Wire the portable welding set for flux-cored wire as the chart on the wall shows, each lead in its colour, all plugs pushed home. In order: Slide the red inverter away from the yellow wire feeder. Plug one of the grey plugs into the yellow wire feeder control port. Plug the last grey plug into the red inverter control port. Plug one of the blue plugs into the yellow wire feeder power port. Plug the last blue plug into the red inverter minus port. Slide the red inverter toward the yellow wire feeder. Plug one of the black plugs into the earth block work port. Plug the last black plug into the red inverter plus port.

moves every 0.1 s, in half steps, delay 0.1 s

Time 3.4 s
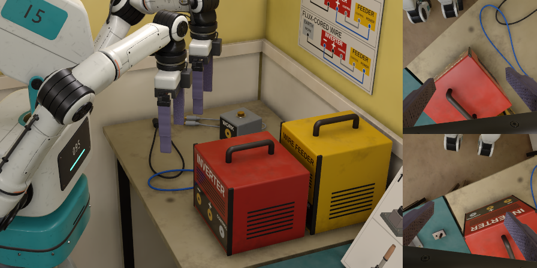C529 R483684592500600500519500598128e437632535 L501684639500600500519500598128e452637692

hold
hold
R498500496 L503502496499498498460
R489502479 L519510485500488491460e512508501
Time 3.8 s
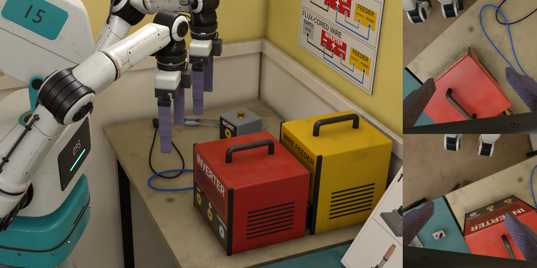C529 R483684592500600500519500598128e436631535 L501684639501600500518500598128e452637692

R476502454502500499500 L540518469499476480460e524516498
R463502427504500498500 L562528451499462469460e524508485
R453500407504500498500 L577534441500452462460e523498467
R447502397504498498500 L581536439503450460472e525490446
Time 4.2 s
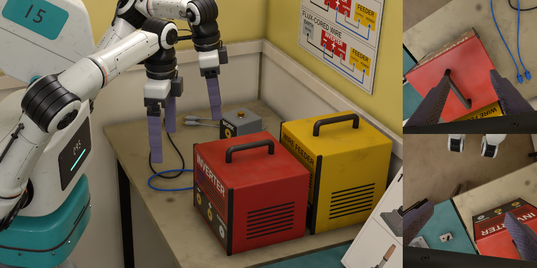C529 R476685577502600502518498598128e428629517 L514690630522598503491499600052e457639688

R446504395504498498500 L575538444506454460500e524484430
R445502393504500498500 L553544463506468472500e516490446
R445502393504500498500 L526542481503484485500
R446502395502500499500 L509526495501494493500
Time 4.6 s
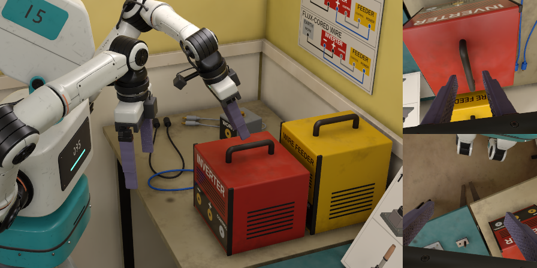C529 R464686553505600506518493598128e414635493 L526699621539591515466499594045e461637676

R447502397502498499500 L502508499
R449502400502498499500
R452502406502500499500
R464502428
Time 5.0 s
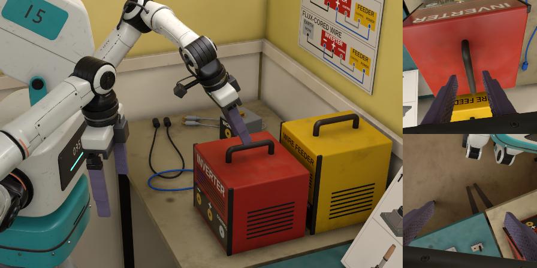C529 R454686534506599509517490598128e404645479 L526700621540590515465500594045e462637676

R476500451498500501500
R488498477498500501500
R496500493
hold
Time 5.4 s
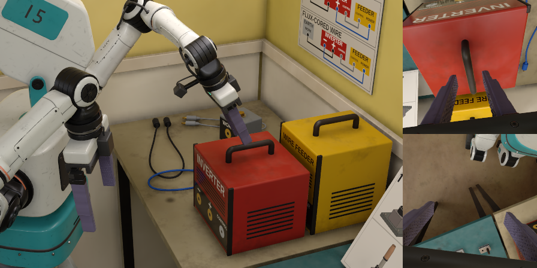C529 R449686525507599509517490598128e398654472 L526700621540591515465500594045e461637676

hold
L502520499
L502540499
L503550501500498500500
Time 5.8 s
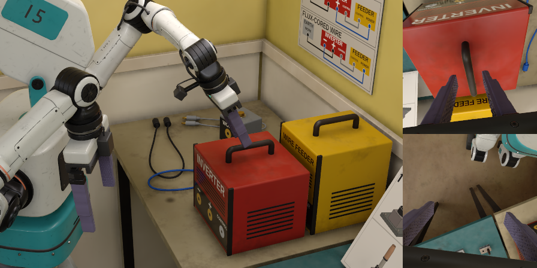C529 R449687525506599509517490598128e398654472 L526705621540591515465500594045e463638676

L500550500
L499542498
L500528500
L500514500
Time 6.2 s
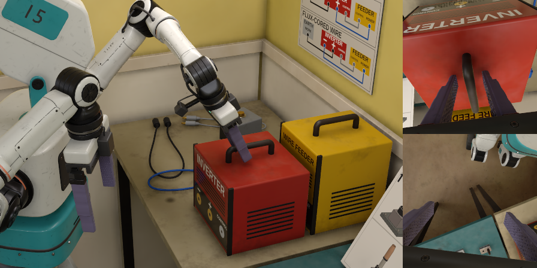C529 R449687525506599509517490598128e398654472 L526713621540591515465500594045e465640676

L500504500
hold
L500500500500500500460
L500500500498500501460
L500500500500500500460
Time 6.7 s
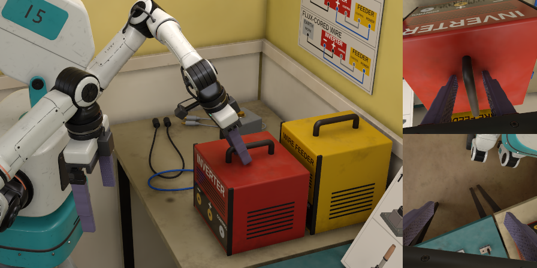C529 R449687525506599509517490598128e398654472 L526714621540591515465500594045e465640676

L500500500500500500467
Le496494497
hold
hold
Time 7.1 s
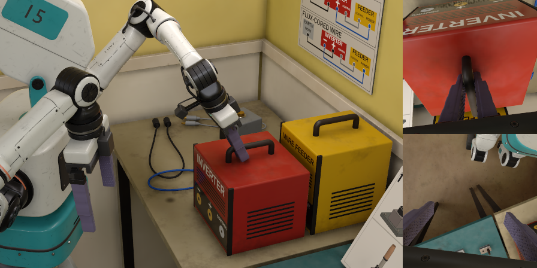C529 R449686525506599509517490598128e398654472 L526714621540591515465500593016e465640676

L500496500
L500492500
L500488500
L502484499
L502480499
L502478499
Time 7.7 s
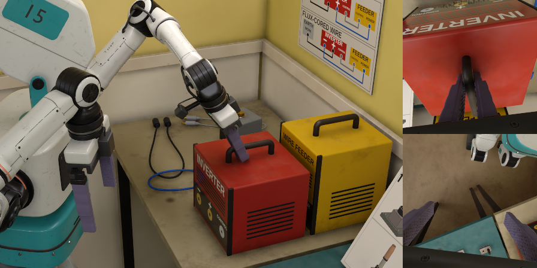C529 R450687525506599509517490598128e398654472 L526714621539591515465500593016e465640676

hold
hold
L499472498
L497468499
L492464502
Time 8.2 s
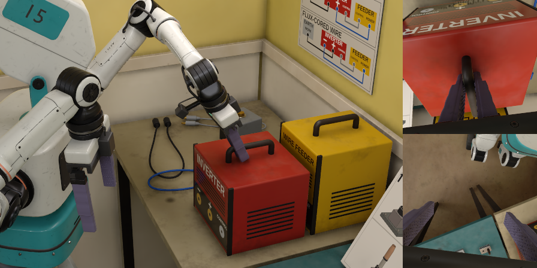C529 R450687525506599509517490598128e398654472 L526714621538591515465499593016e465640676

L486462503
L480462504
L473462505
L468464508
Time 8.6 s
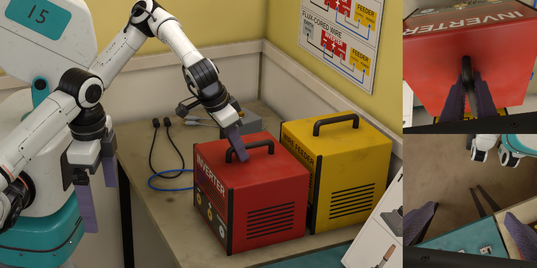C529 R451687525506599509517490598128e398654472 L526714621538591515464500593015e464639677

L466468509e486496521
Le489498517
L469470510
hold
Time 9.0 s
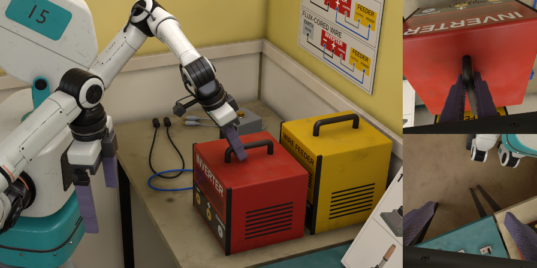C529 R451687524506599509517490598128e398654472 L525713621540591514466501594016e464640679

hold
L466474513502494499500
L460476514502490499500
L453478518
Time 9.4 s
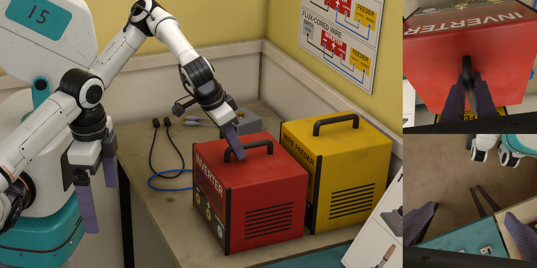C529 R451687524506599509517490598128e398654472 L525713621540590514465501594016e464640679

L443482521
L440484523
L439484526
L438488528
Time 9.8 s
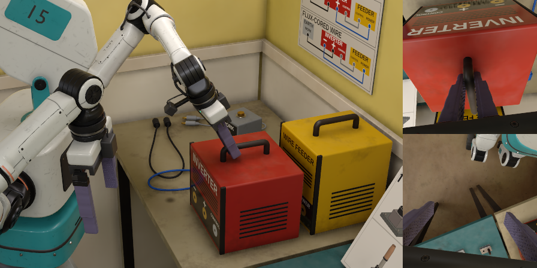C529 R451687524506599509517490598128e398654472 L520712621542590513465503594017e461639682

L442490531e489500517
L445492529e495506516
L450494529e498504508
hold
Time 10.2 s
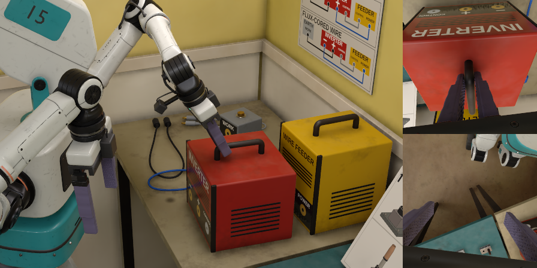C529 R450687524506599509517490598128e398654472 L515711622543590512466504594018e460640686

L465496528
hold
hold
L485500515502494504512
L499496503501498502537
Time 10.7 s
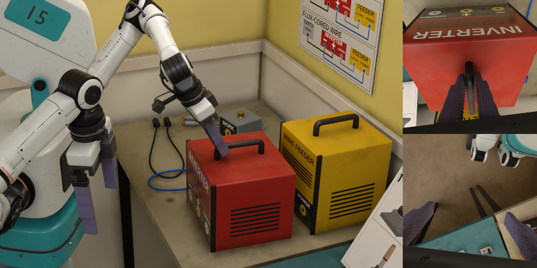C529 R450687524506599509517490598128e398654472 L514711622543590512466503594018e460640685

L504476500501500502500
L511452499499500503540
L535426493497508506540
L549442485497524515540
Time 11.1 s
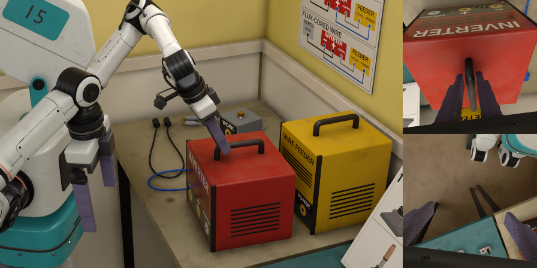C529 R450687525506599509517490598128e398654472 L516706622542590511469503595033e461640685

R502500499 L573472479498534522540e535520472
L584492478499540523540
R500500500 L583504481501542522540
L581514482502542521537
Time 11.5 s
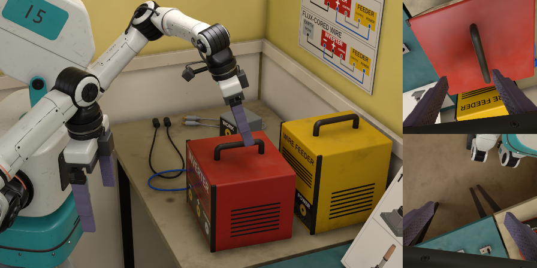C529 R449687525506599509517490598128e398654472 L532698617527596499497502600102e472647675

L573522484505536518500
L562526485506532515500
L551528489504526512500
L535536493504518507500
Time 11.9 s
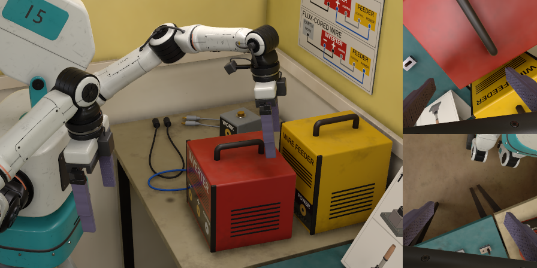C529 R449687525506599509517490598128e398654472 L546701614513599497521501598128e480654661

L522536495504512503500
L511520499
hold
hold
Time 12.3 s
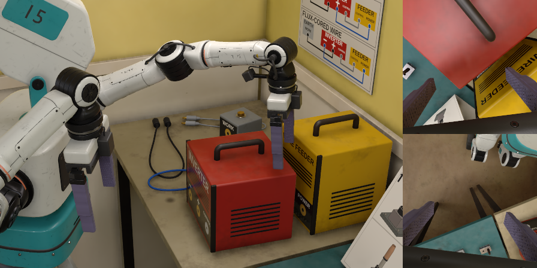C529 R449687525506599509517490598128e398654472 L551708613508600497531500595128e484661652

hold
L505516497500500504500
L508534494503498510500
L509544491504498512500
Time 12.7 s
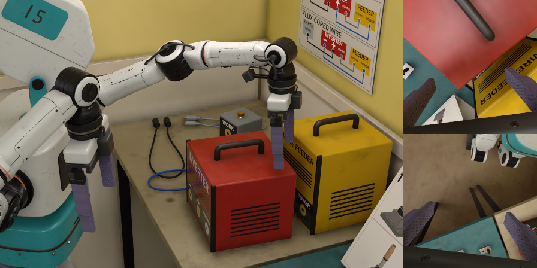C529 R449687525506599509517490598128e398654472 L552710613506600497530501595128e485664647

L507548492505500509500
L503550496504500507500
L500548500504500507500
L499540503503500505500
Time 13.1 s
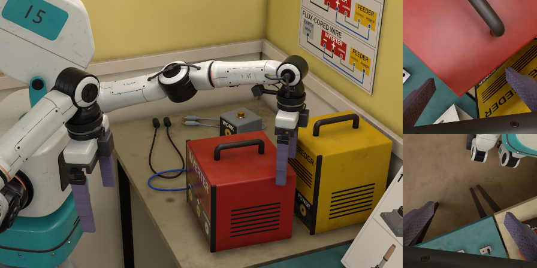C529 R449687525506599509517490598128e398654472 L553721611499600500530500595128e486673637

L496530502502500504500
L488516507501498502500
L475504509
L470498512498498501500e505480577
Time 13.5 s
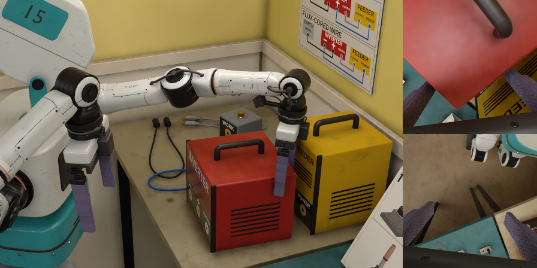C529 R449687525506599509517490598128e398654472 L551727612496600502529499596128e487671647

L468498512499496503500
L457500516
L444500523502494508500
L432500530502492512500
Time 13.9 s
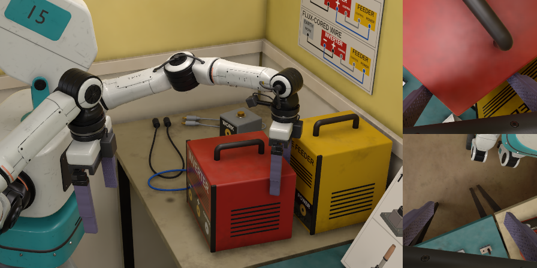C529 R451687524506599509517490598128e398654472 L550726613501600500530500595128e487668658

L488490504499500498500 B500500500
hold
hold
hold
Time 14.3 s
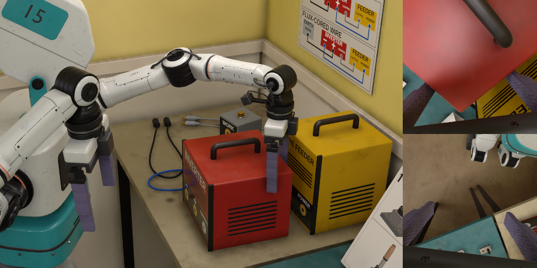C529 R449686525507599509517490598128e398654472 L548725614503600500530499595128e487668659

hold
L504502500501496506500
L506508499503494510500
L497506504502496508500
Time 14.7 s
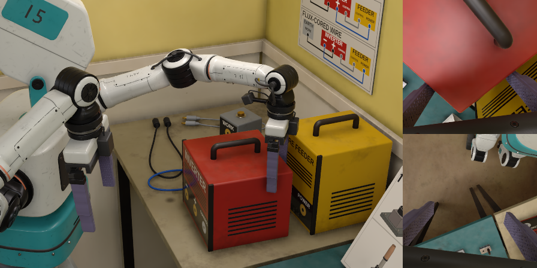C529 R449686525506599509517490598128e398654472 L548725614500600500529500596128e488669656

L489498508
L486492508500498500500
L485492506
L482490505
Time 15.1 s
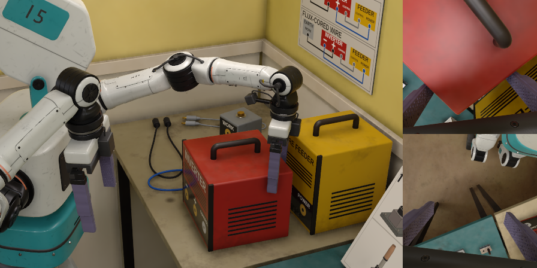C529 R450687525506599509517490598128e398654472 L548726615497600500528501596128e488669656

L480488506
L476488506502496504500
L472488508
L469488510504494507500
